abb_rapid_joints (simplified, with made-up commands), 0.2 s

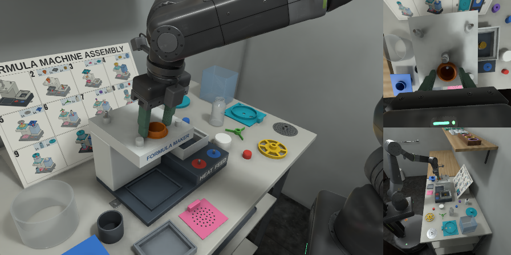R joints -24 27 86 -7 60 41, 550 121 209, 16 -4 -99, -24 -97 1, 57. Torso joints 425. Base. Camera 286 524 516, 34 -77 -54, -88 -46 9
MoveAbsJ [-23.9,27.3,85.8,-7.0,59.6,40.9], v10, fine, tool0;
g_MoveTo 57.2;
Set_torso [424.7];
Set_base [0.0,0.0,0.0];

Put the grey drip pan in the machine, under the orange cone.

MoveAbsJ [-23.8,25.3,84.2,-6.3,62.7,40.3], v150, fine, tool0;
g_MoveTo 97.2;
Set_base [-0.1,0.1,0.0];
